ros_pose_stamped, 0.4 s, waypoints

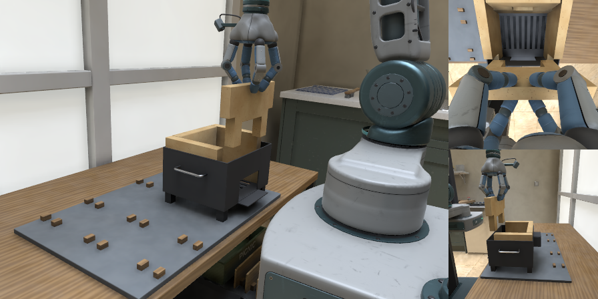R 390 -253 1064, -1 0 -100, -74 -68 1, 33, tips 0 -26 155, 26 0 156, 0 26 156, -26 0 156. Camera 12 535 1156, 47 -84 -28, -86 -50 6
pose: {position: {x: 0.3904, y: -0.2529, z: 1.0644}, orientation: {x: 0.916, y: -0.401, z: -0.005, w: 0.004}}
gripper: {position: 0.0332}
thumb: {thumb_x: 0.0000, thumb_y: -0.0262, thumb_z: 0.1552}
index: {index_x: 0.0263, index_y: 0.0000, index_z: 0.1557}
middle: {middle_x: 0.0000, middle_y: 0.0260, middle_z: 0.1557}
ring: {ring_x: -0.0260, ring_y: 0.0000, ring_z: 0.1557}

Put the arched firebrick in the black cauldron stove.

pose: {position: {x: 0.3869, y: -0.2490, z: 0.9820}, orientation: {x: 0.915, y: -0.403, z: -0.003, w: 0.014}}
gripper: {position: 0.0182}
thumb: {thumb_x: 0.0000, thumb_y: -0.0002, thumb_z: 0.1412}
index: {index_x: -0.0147, index_y: -0.0010, index_z: 0.1277}
middle: {middle_x: 0.0000, middle_y: -0.0140, middle_z: 0.1277}
ring: {ring_x: 0.0139, ring_y: -0.0010, ring_z: 0.1277}
